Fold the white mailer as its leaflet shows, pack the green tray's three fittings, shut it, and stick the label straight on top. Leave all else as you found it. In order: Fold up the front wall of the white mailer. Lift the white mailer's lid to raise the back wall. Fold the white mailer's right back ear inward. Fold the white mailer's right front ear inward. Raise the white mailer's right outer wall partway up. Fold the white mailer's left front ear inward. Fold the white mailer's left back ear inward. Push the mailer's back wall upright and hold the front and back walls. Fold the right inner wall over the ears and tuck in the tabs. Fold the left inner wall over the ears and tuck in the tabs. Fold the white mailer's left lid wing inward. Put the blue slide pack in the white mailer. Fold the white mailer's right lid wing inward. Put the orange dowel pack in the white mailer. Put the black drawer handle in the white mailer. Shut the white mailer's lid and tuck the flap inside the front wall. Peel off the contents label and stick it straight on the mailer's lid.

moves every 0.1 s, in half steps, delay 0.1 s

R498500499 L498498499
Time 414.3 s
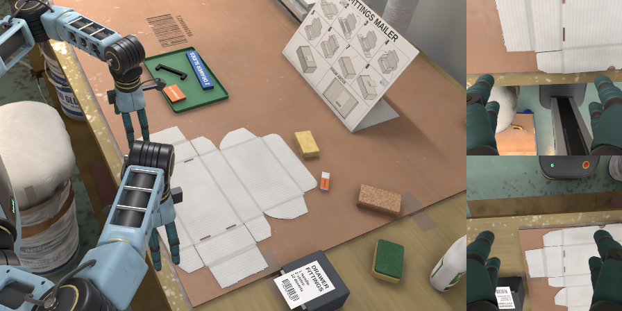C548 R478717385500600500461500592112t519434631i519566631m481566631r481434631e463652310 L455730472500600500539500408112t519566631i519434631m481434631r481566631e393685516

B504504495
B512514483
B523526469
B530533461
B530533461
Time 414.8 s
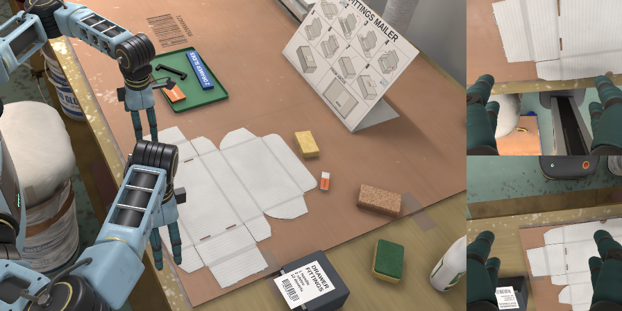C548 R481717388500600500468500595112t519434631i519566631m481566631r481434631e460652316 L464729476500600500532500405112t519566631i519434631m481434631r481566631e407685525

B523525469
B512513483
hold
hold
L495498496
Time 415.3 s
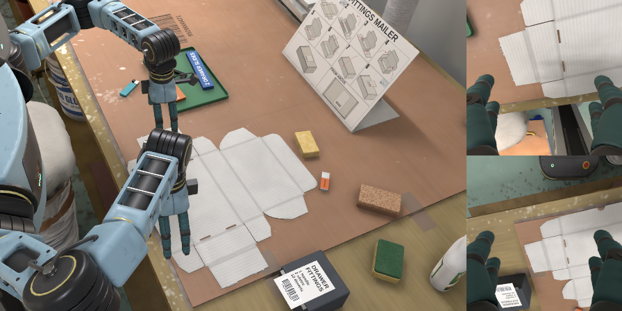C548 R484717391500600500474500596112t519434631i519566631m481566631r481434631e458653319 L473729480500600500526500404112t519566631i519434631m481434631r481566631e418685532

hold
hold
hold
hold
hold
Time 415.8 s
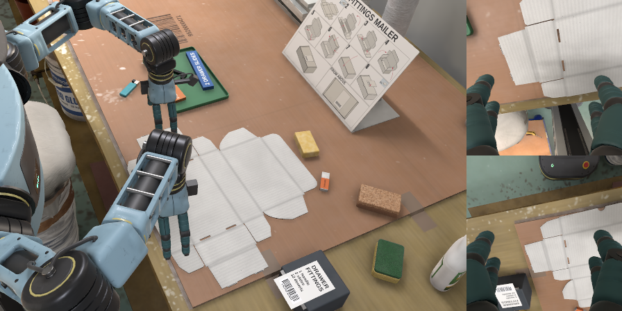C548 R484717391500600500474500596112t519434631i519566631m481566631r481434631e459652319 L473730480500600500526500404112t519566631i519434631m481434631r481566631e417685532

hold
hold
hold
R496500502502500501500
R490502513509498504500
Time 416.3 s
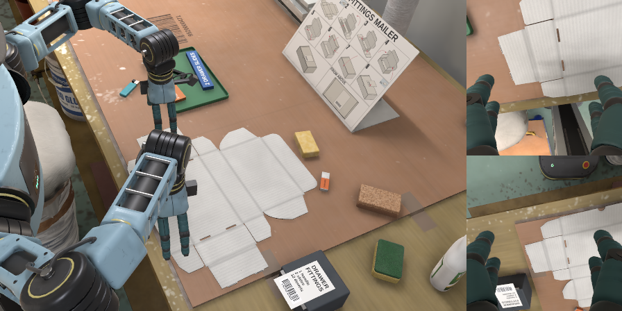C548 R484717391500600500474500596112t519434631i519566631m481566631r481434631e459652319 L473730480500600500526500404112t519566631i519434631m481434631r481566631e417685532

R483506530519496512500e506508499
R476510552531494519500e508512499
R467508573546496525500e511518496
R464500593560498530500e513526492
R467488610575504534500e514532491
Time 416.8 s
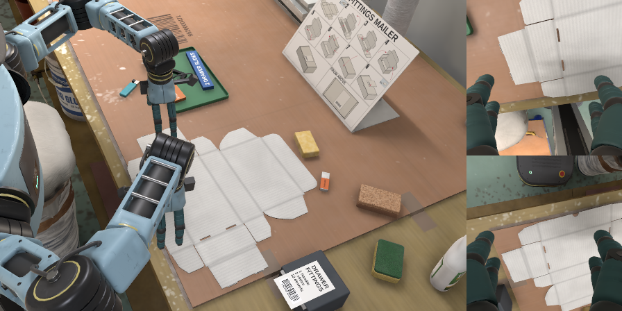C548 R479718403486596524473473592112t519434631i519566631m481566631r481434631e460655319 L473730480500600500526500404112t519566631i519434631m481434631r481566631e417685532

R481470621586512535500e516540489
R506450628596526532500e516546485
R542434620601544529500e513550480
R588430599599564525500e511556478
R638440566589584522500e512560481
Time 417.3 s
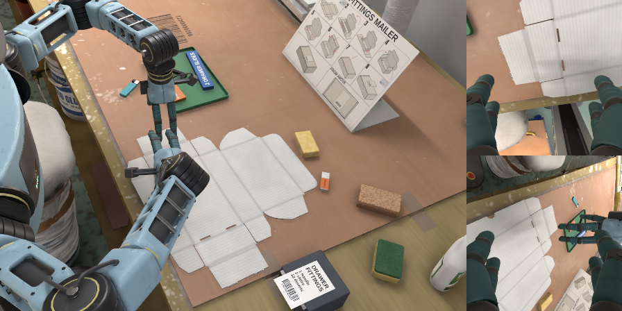C548 R479709428477562575496422563112t519434631i519566631m481566631r481434631e463661317 L473730480500600500526500404112t519566631i519434631m481434631r481566631e417685532

R684468521573606520500e508562479
R710502471554624525500
R702528435538634546500e503556482
R668542414534638571500
R627558398535638589500
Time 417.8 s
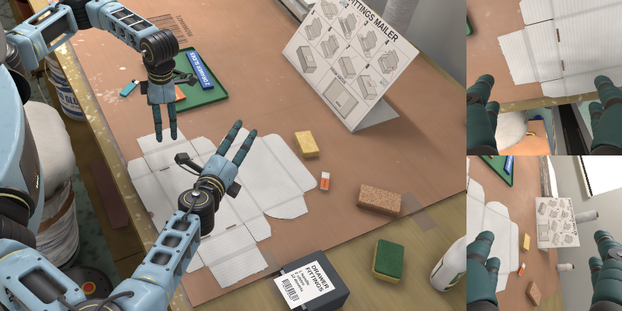C548 R522706427546524585549413498112t519434631i519566631m481566631r481434631e465674313 L473730480500600500526500404112t519566631i519434631m481434631r481566631e417685532

R584576383536636595500e508542499
R544596365530634593500e507544498
R513600357517630588500e510540503
R507574368492608574500e521534518
R508534400469574564500e533530535
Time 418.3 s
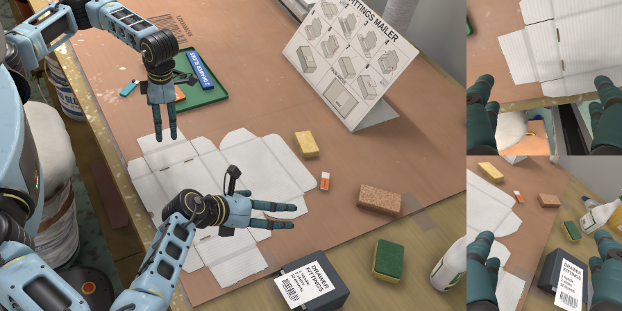C548 R535724399577557528557457430112t519434631i519566631m481566631r481434631e466683312 L472730480500600500526500404112t519566631i519434631m481434631r481566631e417685532

R501504436459538564500e541526549
R483490462463512569500e541532551
R463486479472492574500e537530548
R447484490483480575500e529532544
R439486491493472572500e522534537
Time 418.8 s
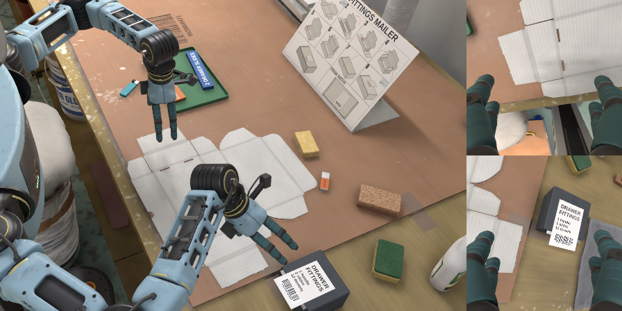C548 R532725389547588502565467431112t519434631i519566631m481566631r481434631e472688319 L473730480500600500526500404112t519566631i519434631m481434631r481566631e417685532

R438490479496470565500e515532526
R448500456495474556500e504532511
R460508440492480544500e495528496
R472510441490488533500e493518492
R481506458493494520500e498510499
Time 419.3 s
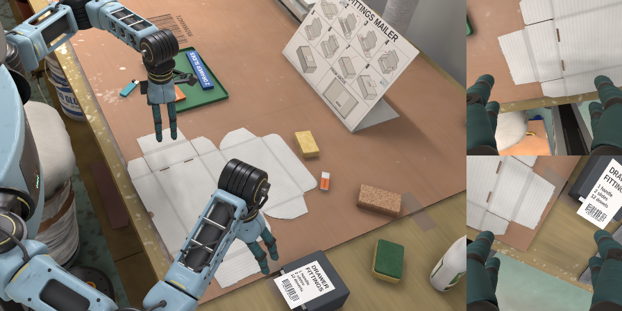C548 R520725381504600502585497447112t519434631i519566631m481566631r481434631e474695322 L473730480500600500526500404112t519566631i519434631m481434631r481566631e417685532

R490502480
hold
hold
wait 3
R496498499
hold
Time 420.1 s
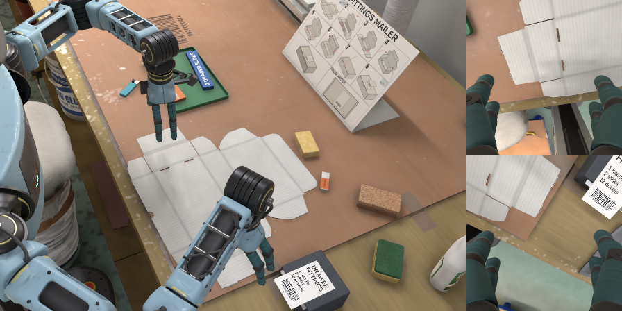C548 R519725378500600500585500448112t519434631i519566631m481566631r481434631e474696322 L473730480500600500526500404112t519566631i519434631m481434631r481566631e417685532

hold
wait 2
L497500498498500499500
L498502489493500500500
L496506475484500501500
L497510458473498502500e495506504
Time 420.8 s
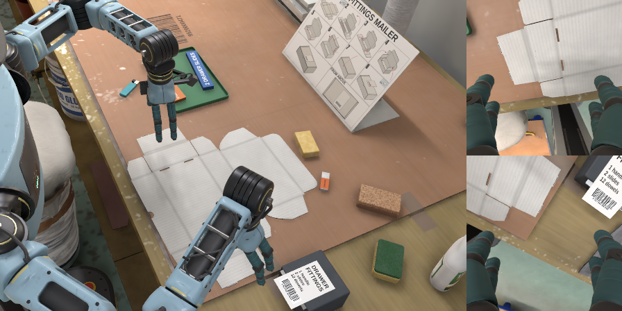C548 R519725378500600500585500447112t519434631i519566631m481566631r481434631e473696322 L472730480500600499526499404112t519566631i519434631m481434631r481566631e417686532

L497512440460496503500e495512504
L498510423448492503500e490512503
L500502410435486503500e487516508
L506492399425480503500e483520510
L514476395415472506500e484522508
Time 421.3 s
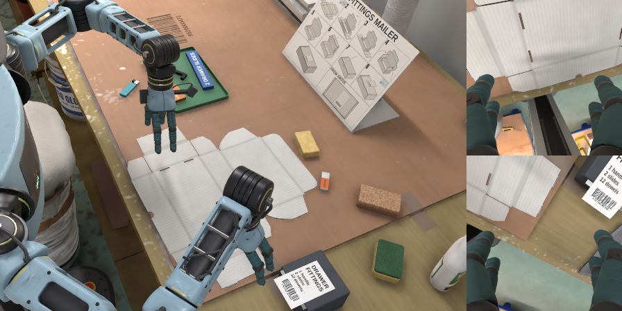C548 R519725378500600500585500448112t519434631i519566631m481566631r481434631e473696322 L472732466499595470530472409112t519566631i519434631m481434631r481566631e416688533

L530458397408460506500e481526508
L549440412401448508500e473524512
L574426435397432510500e472528511
L597418471396418514500e469528511
L618418514396404522500e466526512
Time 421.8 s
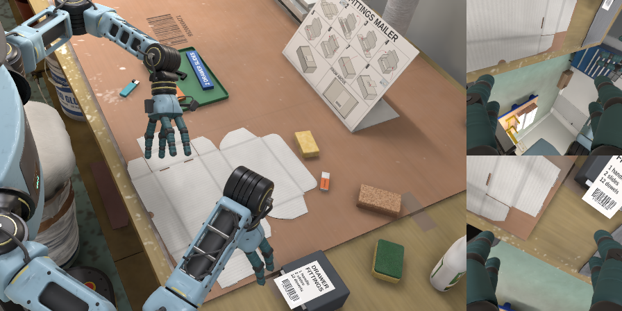C548 R519725378500600500585500447112t519434631i519566631m481566631r481434631e473696322 L480722444513558419553428456112t519566631i519434631m481434631r481566631e412692535

L628426559397394533500e467522510
L620444593406394544500e466508512
L595460600417404553500e473498510
L561472586428424559500
L530478560436442562500
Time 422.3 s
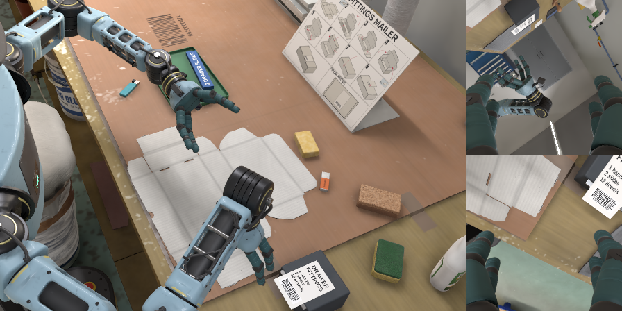C548 R519725378500600500585500447112t519434631i519566631m481566631r481434631e473696322 L506706455565509425567446552112t519566631i519434631m481434631r481566631e405695537

L508482539443456562500e485466506
R498498499 L496490532449462564500e485468506
L485510536460462570500e482474507
Re502496501 L475538554473456580500e478474506
L456564575491450588500e472478507
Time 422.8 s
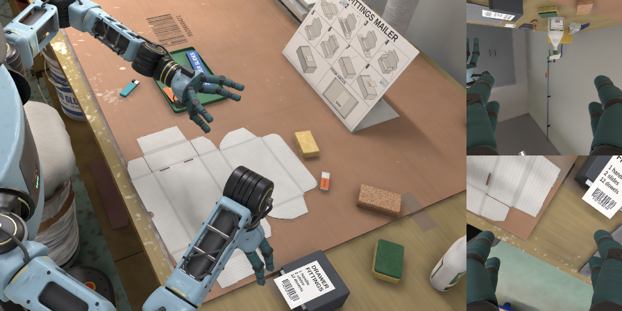C548 R519725378500600500585500447112t519434631i519566631m481566631r481434631e473695322 L509704467584521450549509587112t519566631i519434631m481434631r481566631e400688539

L434582588509452592500e474484505
L410582590521460591500e474488505
L392572586529472587500e476492505
L378558578530480583500e480494503
L373542569528488579500e482498504
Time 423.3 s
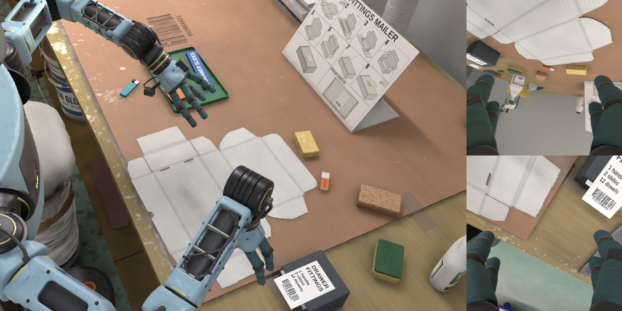C548 R519725378500600500585500447112t519434631i519566631m481566631r481434631e473695322 L493721485565573479510520597112t519566631i519434631m481434631r481566631e393686540

L371528561525494574500
L374514550522498567500
L383504542520502560500
L396496534516504552500
L412492527512504544500
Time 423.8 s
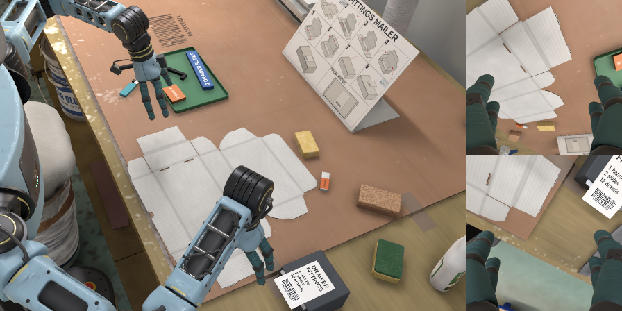C548 R519725378500600500585500447112t519434631i519566631m481566631r481434631e473695322 L466727497522597494500506600112t519566631i519434631m481434631r481566631e389685541

L430490523511504536500
L448490516508504526500
L467492510507502518500
L484496505
L493498502502500504500
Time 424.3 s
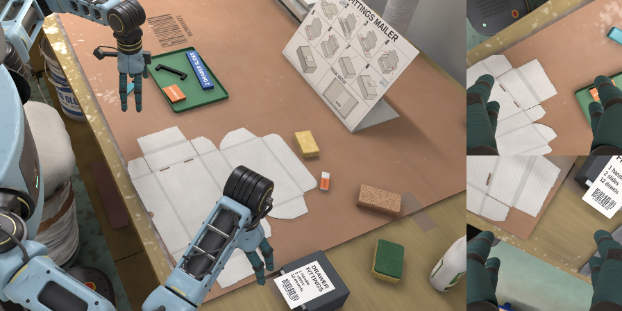C548 R519725378500600500585500447112t519434631i519566631m481566631r481434631e473695322 L453725501502600499503501600112t519566631i519434631m481434631r481566631e388684541

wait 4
L498498499
hold
hold
Rt500499499i500501499m500501499r500499499
Rt500492496i500508496m500508496r500492496
Rt500482490i500518490m500518490r500481490
Rt500476485i500525485m500525485r500475485
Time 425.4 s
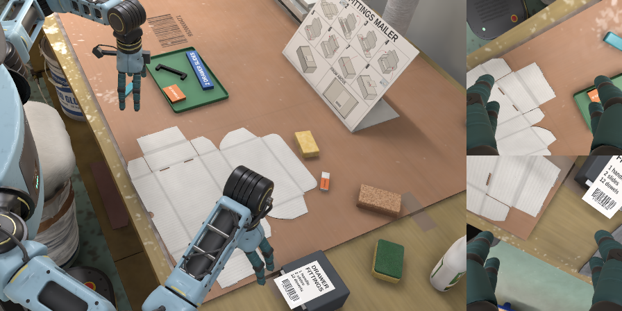C548 R519725378500600500585500447112t519430629i519570629m481570629r481430629e473695322 L452725501500600500503500600112t519566631i519434631m481434631r481566631e388684541

Rt500479486i500522485m500522485r500478485
hold
hold
hold
hold
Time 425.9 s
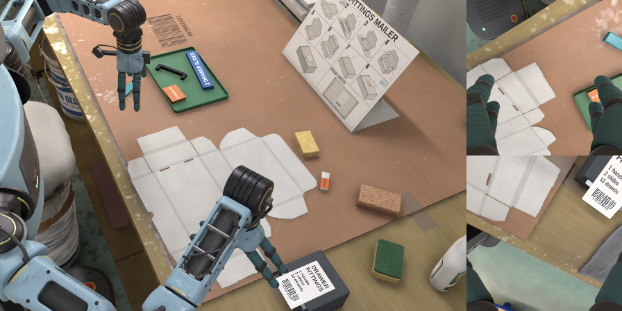C548 R519725378500600500585500447112t519406613i519594613m481594613r481406613e473695322 L452725501500600500503500600112t519566631i519434631m481434631r481566631e388684541

Lt500501499i500499499m500499499r500501499
Lt500508496i500492496m500492496r500508496
Lt500518490i500482490m500482490r500518490
Lt500524485i500475485m500475485r500524485
Lt500520486i500478485m500478485r500522485
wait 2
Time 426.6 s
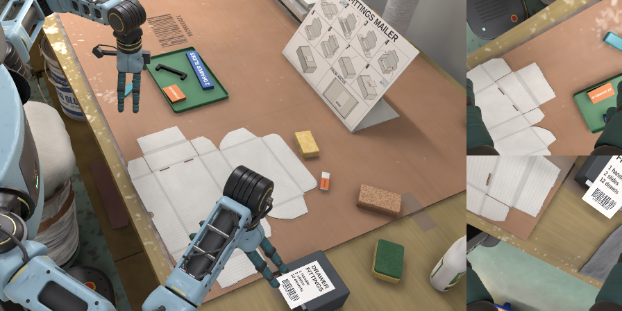C548 R519725378500600500585500447112t519405613i519594613m481594613r481406613e473695322 L452725501500600500503500600112t519591616i519409617m481409617r481590617e388684541

Lt500502498
hold
R501508508500492500500t500512508i500488508m500488508r500512508 L504502498500504500500t500488508i500512508m500512508r500488508
R509524524500474503500t500513508i500487508m500487508r500513508e511498518 L514512498499512502500t500487509i500513509m500513509r500486509
R515542539500458503500e519500532 L524520498499522502500t500487509i500512507m500512507
R521550548499448504500t500511507i500490506m500490506r500510506 L531526499499526502500t500489507i500509505m500509505r500490506
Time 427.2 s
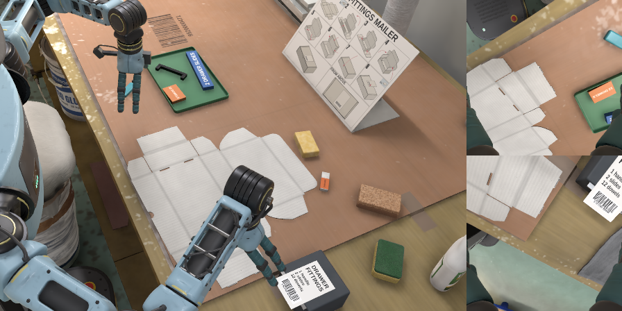C548 R520727381499600500589501455112t519417620i519584620m481584620r481416620e475695324 L454726501499600500507500600112t519583621i519416621m481416621r481584620e390685540

R521554551500446503500t500512508i500489507m500489507r500511507 L534526498499528502500t500491505i500509505m500509505r500490506
R521554551500446503500t500512508i500489507m500489507r500511507 L534526498498528503500t500486507i500511506m500511506r500488507
R520556550500446503500t500506503 L532526497497528500500t500487505i500513507m500513507r500487507
R519558547500446503500t500508503i500488505m500488505r500512505 L532526497497528500500t500490504i500512506m500512506r500488505
R516562545500446503500t500504502i500497502m500497502r500503502 L532526497497528500500t500489502i500510504m500510504r500490503
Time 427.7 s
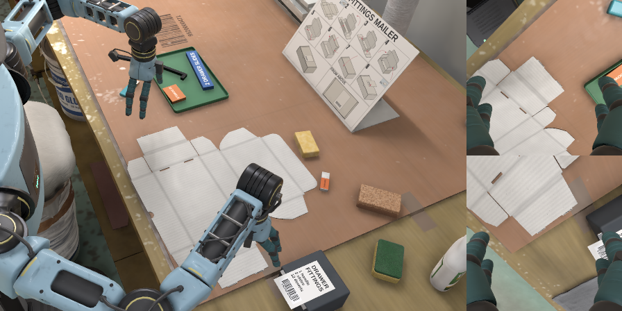C548 R525739391496600499600504493112t519430629i519571628m481571628r481429628e479698335 L461732501497600498527502596112t519565630i519430628m481430628r481569629e397686540

R514566538502446501500i500496502m500496502r500503502 L533526500499528502500t500486501i500510502m500510502r500489502
R510570527502444501500i500499501m500499501r500501501 L532526497499528502500t500488500i500513501m500513501r500486501
R504574515503444502500 L532526497497528500500t500489499i500512500m500512500r500488500
R498570506502450504500 L531528496497528500500t500496500i500511500m500511500r500489500
R494560501502458504500 L531528499497528500500t500495500i500510500m500510500r500490500
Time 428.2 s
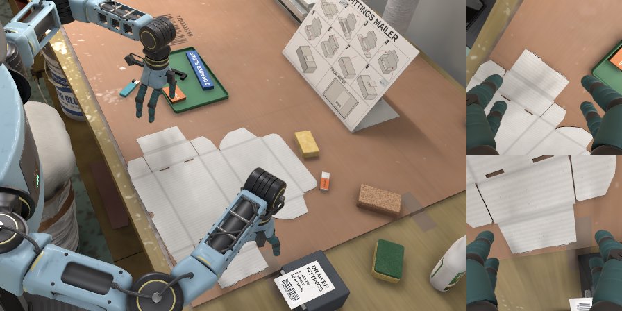C548 R527752398495600497596506529112t519434631i519566631m481566631r481433631e480702341 L468737501495600497544504590088t519549631i519445632m481445632r481553631e403687538

R496542499502470501500 L531528499497528500500t500496500i500504500m500504500r500496500
L530530497497528500500t500485499i500517500m500517500r500482500
R498508499 L527532498497528500500t500498500i500502500m500502500r500497500
L524534498497528500500t500489499i500520498m500520498r500480498
L520536497496528502500t500506500i500496499m500496499r500505499
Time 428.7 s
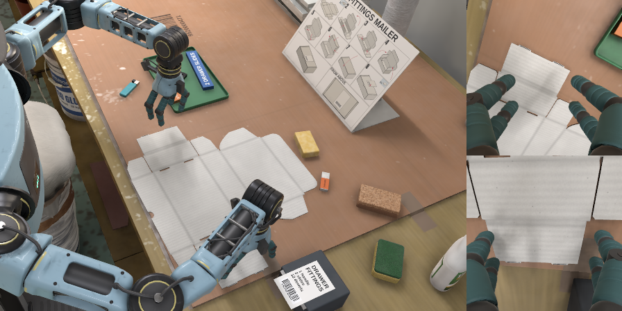C548 R527761398494600497587507548112t519434631i519566631m481566631r481434631e480705342 L475744501493600496562507578062t519538631i519460632m481460632r481538632e409689536

L517538498497528500500
L512540497497528500500
L507540498497528500500
L502542497497528500500
L500542497494528501500
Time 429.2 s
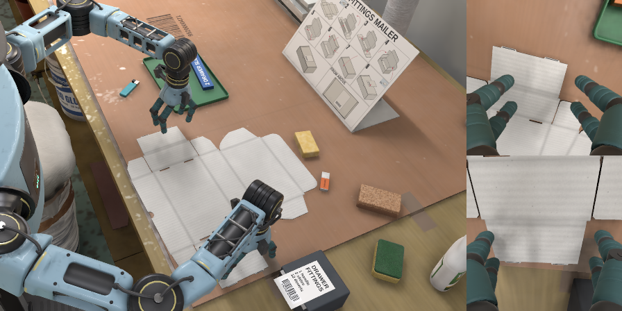C548 R527761398494600497587507548112t519434631i519566631m481566631r481434631e480705342 L478752500491599495577510564070t519543631i519457631m481457631r481542631e413692534

L497540498496526499500
L497532498497522500500
R496502499 L494526498497516500500
R494512498 L494524498
R488516493 L489520494
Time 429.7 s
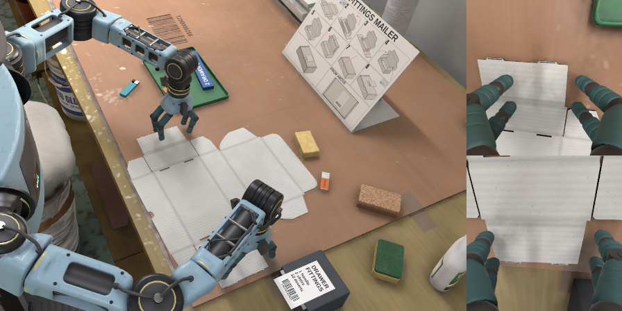C548 R527761398494600497588507548112t519434631i519566631m481566631r481434631e480705342 L478760500489599494587512549071t519543631i519456631m481456631r481543631e414695534

R481512488 L483512490
R469504481e493498472 L470504483
R454500475 L454500475
R441498468 L441500468
R434498465 L434498465
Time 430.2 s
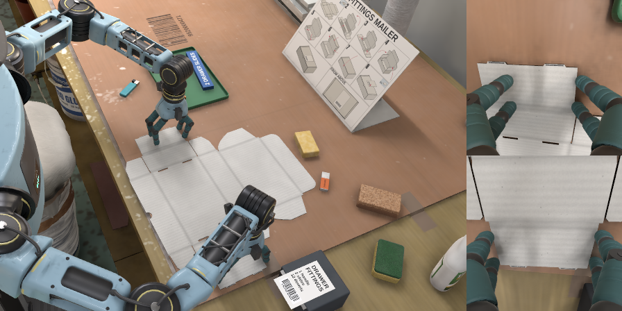C548 R521763395494600497588506548112t519434631i519566631m481566631r481434631e477706334 L473763497490599494587512547071t519543631i519456631m481456631r481544631e410696535

R438500466 L438498466500500500500
R449500471 L448498473
R464496481 L464496481
R483488490 L482490491
R490474510499518502500 L490470480e510488497
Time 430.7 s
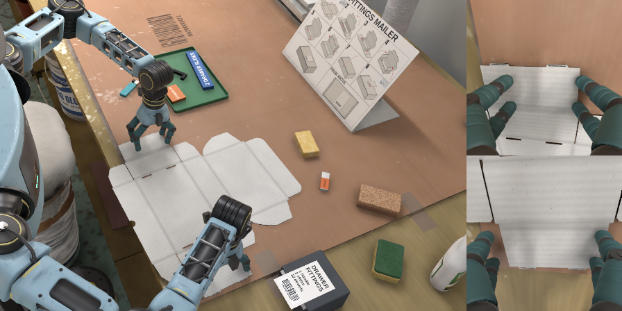C548 R511763390495600497588506548112t519434631i519566631m481566631r481434631e473706326 L462763491490599494587512547071t519544631i519456631m481456631r481544631e405696537

R487456543498554499500 L489442449e521478496
R477450578496588495500 L486430406
R468460606496610495500 L486444369
R463476622498616493500e533510590 L491466343506500492500t500494500i500506500m500506500r500494500
R461488631498618493500e528512602 L492484328512500477500
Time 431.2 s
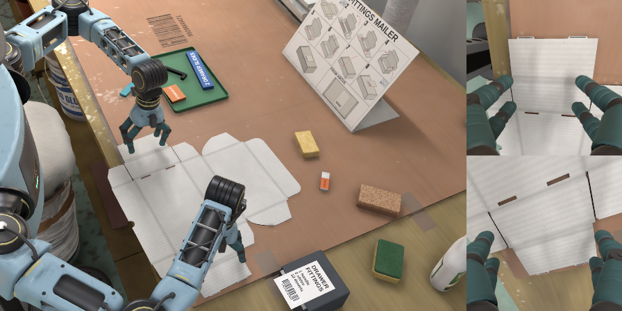C548 R507755400495600498599505509112t519434631i519566631m481566631r481434631e477706332 L460753478490599494587511548071t519544631i519456631m481456631r481544631e411693535

R460496633499618494500e522514607 L493494324519500462500r500494500
R459502634500620493500 L489498322522500454500t500495500i500505500m500505500r500495500
R461512618502612494500 L491504320523500450500t500495500i500505500m500505500r500495500
R471528586502592494500 L491510320524500448500t500493499i500511499m500511499r500489499
R484542548502566497500 L493530330523502450500t500498500i500503500m500503500r500497500
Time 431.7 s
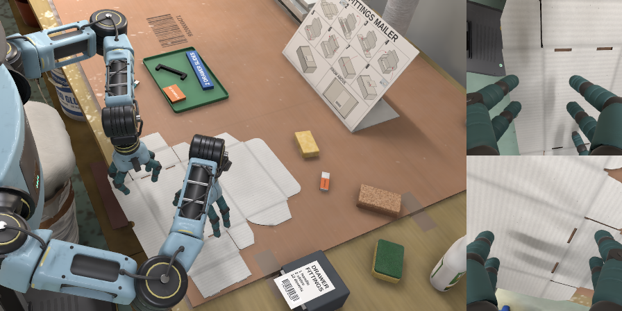C548 R499755430498600499566500425112t519434631i519566631m481566631r481434631e481710358 L460751439517598511586480547054t519535631i519464631m481464631r481535631e445693504

R493548520502536497500 L494560348523502452500
R495544506 L504576385517502460500
R497538500501504498500 L523572440509500474500
R499528502 L532552484502500487500e500512470
R499516502 L526528505
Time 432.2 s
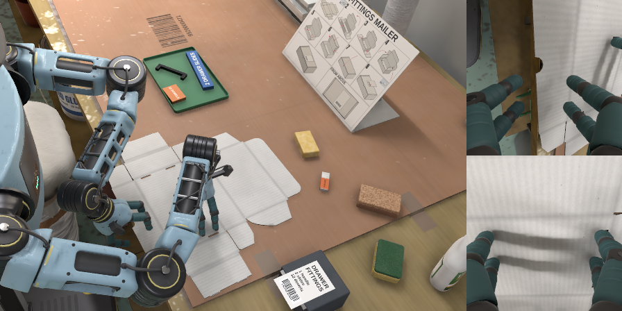C548 R498764433500600500548500412112t519434631i519566631m481566631r481434631e479715360 L462763414543587525576451542050t519533631i519467631m481467631r481533631e452698474

L512512507
L505504504
Ri500498501m500498501
hold
Rm500497501
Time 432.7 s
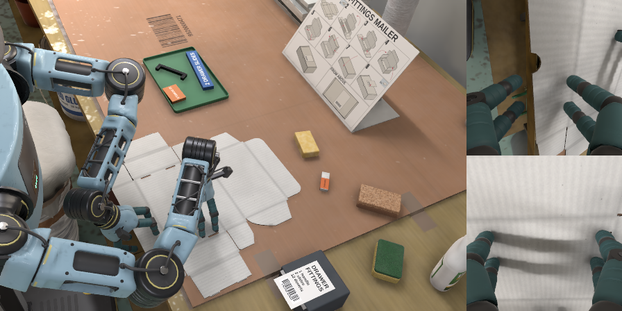C548 R498764434500600500548500412112t518434631i519567630m481567630r481434631e479715360 L464766415544587524576450542050t519533631i519467631m481467631r481533631e452698474

Ri500497501
Rr500501501
Ri500497502m500497502 L500500503
Ri500497502
hold
Rm500496502
Ri500496501
hold
R499512502t500501501i500496501m500496501r500502501
R499514502 L509498502500498500500
L520496503500496500500i500501500m500501500r500499500
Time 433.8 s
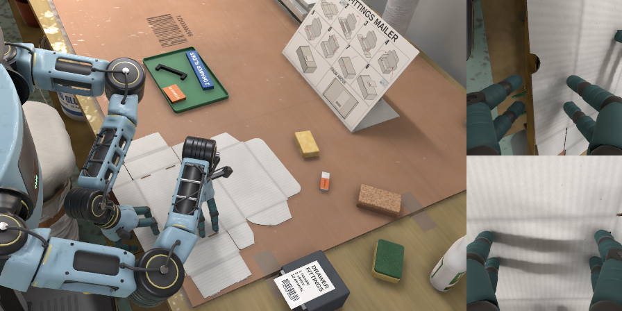C548 R498764434500600500548500412112t518434631i519566631m481567631r481434631e479715360 L465766415544587524576450542050t519533631i519467631m481467631r481533631e452698475

R499516502m500495501 L522488504t500499500r500500501
Rr500502500 L516482505t500500501
Ri500495502 L512474507t500496500i500506500m500506500r500494500
Rm500495502 L513470510t500492499i500512498m500512498r500488498
Rt501501500r500503501 L518462513t500487497i500521496m500521496r500480495
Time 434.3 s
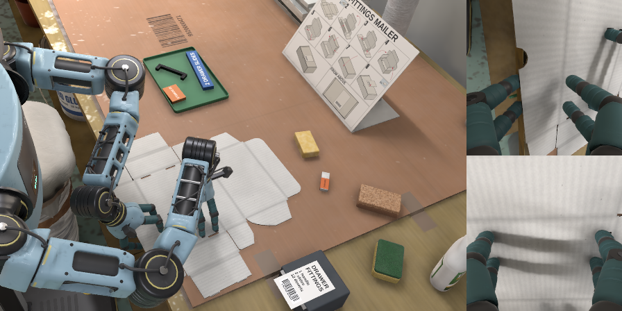C548 R498764434500600501548500412112t518434631i519567631m481567630r481434631e479715360 L468763416544587525575450543048t519531631i519467631m481467631r481530631e452696476

L524456515t500488497i500522495m500522495r500482495
Rt500502500m500494503 L530454517501498496500t500503501i500501500m500501500r500506501
Ri500495502 L533460520503498492500t500506502i500498501m500498501r500511503
Ri500494502 L534466521508500486500t500506502i500495502m500495502
L534472521513500480500t500501500r500501501
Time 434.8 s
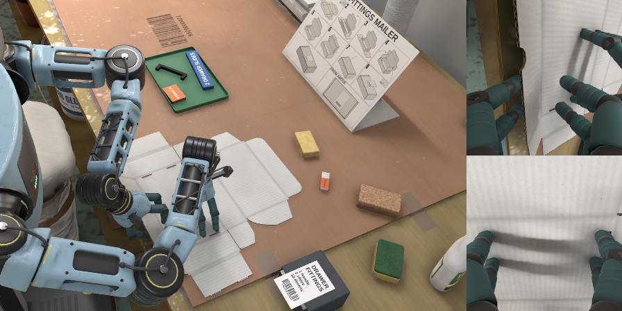C548 R498764434501600500548500412112t519434631i519567631m481567631r481434631e479715360 L473754419546585526574447542042t519527631i519469631m481469631r481525631e452691479

L538484523512500477500t500495499i500511498m500511498r500491498
L541494526511500478500t500488497i500523494m500523494r500480494
Rr500504502 L542506527t500481494i500534488m500534488r500471488
Rt499502501m500493502 L539514525t500480492i500534485m500534485r500471486
L533516520t500492497i500520492m500520492r500488495
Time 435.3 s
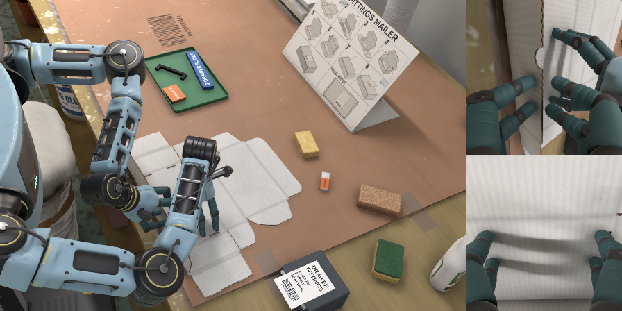C548 R498764434500600500548500412112t519434631i519566631m481566631r481433631e479714360 L481752423555577531567437538002t519509625i519491625m481491625r481504624e452688479

L530522517500500500500t500511506i500488506m500488506r500518508
L520520513499500502500i500484508m500487506r500517507
L511514508m500487506
Rr500505502 Li500488505m500490504r500506502
Ri500494503m500493503 Li500489503m500492503
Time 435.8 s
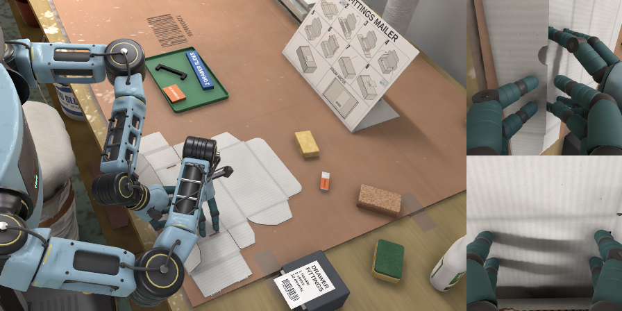C548 R498764434500600500548500412112t519434631i519566631m481566631r481433631e479715360 L484755425555578531567437539017t519519631i519485629m481484630r481519631e452689481

Lt500501500i500489503m500492503
Rt500502502 Li500489503
Ri500493502 L500502503498500506500t500502500i500489502m500490502r500502500
Ri500493502r500505502 L496496499491500516500i500489502
Rt499503501 L492492497486500525500m500491501
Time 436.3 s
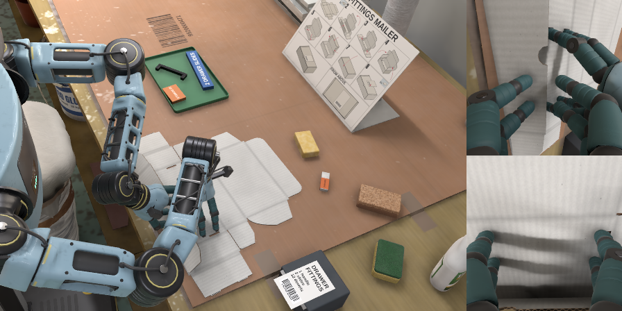C548 R498764434501600501548500412112t519434632i519566631m481566631r481434631e479715360 L484754425552580530569440540030t519521631i519475632m481478632r481521631e452689482

L489486494483500530500i500497500
Rt499503500 L480490490482500534500t500495500i500507499m500505500r500494500
L466500482481500536500i500504499m500502500
L455512476482500534500t500495500i500503499m500502499
L455516476485500526500t500495500r500494500
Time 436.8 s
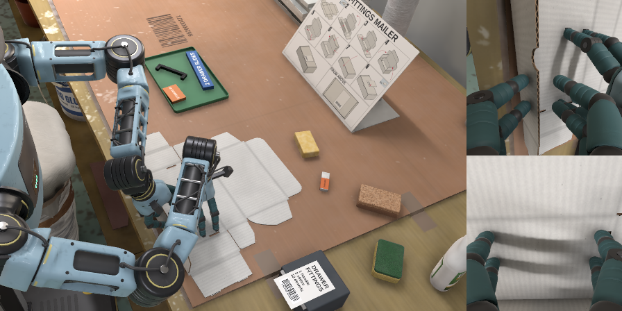C548 R498764434500600500548500412112t518434631i519566631m481566631r481434631e479715360 L480753423534592519580461545026t519517631i519475632m481475632r481517631e451690487

Rm500492503 L464518481488500519500t500495500m500500499r500494500
Rr500506502 Lt500495500r500494500
R498500499507502500500t500512500i500487500m500487500r500513500 L491506496t500495500r500494500
R504470498520510497500t500513500 Lt500495500r500494500
R518442496531516496500t500512500i500487500 Lt500495500r500494500
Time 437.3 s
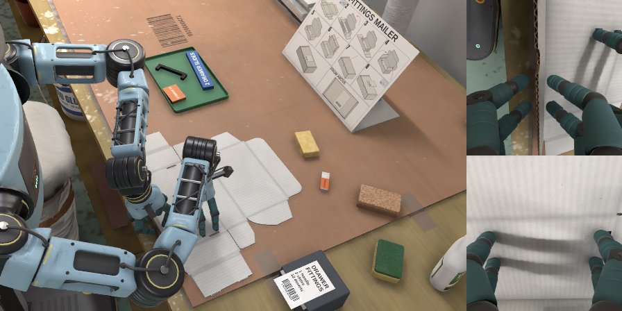C548 R498764434501600503546503411100t518443631i519559631m481561631r481442631e479715358 L474756419524596513584472548018t519509631i519475632m481476631r481508631e451694487

R533424493539520495500t500512500i500488500m500488500r500511500e501486436 Lt500498499i500504499m500503499r500496498
R551424486542520497500t500512500i500488500m500488500r500511500 Lt500490495i500519494m500517495r500485492
R567436481542520497500t500512500i500488500m500488500r500511500 Lt500497500i500506500m500505500r500499500
R578448476544520498500t500512500i500488500m500488500r500511500 Lt500499501i500503500m500503501
R584458475544520498500t500505500i500488500m500488500r500511500 Lt500501500i500504499m500503499r500498499
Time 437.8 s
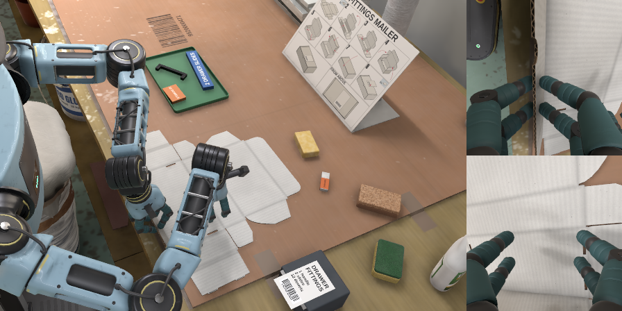C548 R510749432506594532534529410065t518461631i519542631m481543631r481457631e478713345 L474756419524596513583472548004t519503630i519483630m481483630r481502630e451694487

R586464475543520500500t500505500i500495500m500495500r500509500 L499496502t500487493i500522491m500522491r500480488
R588468473543520500500t500503500i500495500m500495500r500504500 L497488500t500478486i500535480m500535480r500468475
R590472473542520501500t500504499i500494499m500494499r500505499 L500474503500502500500t500478485i500535477m500535478r500467472
R590478473543518503500t500515497i500477495m500477495r500522495 L504456505500506500500i500534478
R589492475545518504500t500504499i500495499m500495499r500506499 L509440512500510500500t500480486e499464514
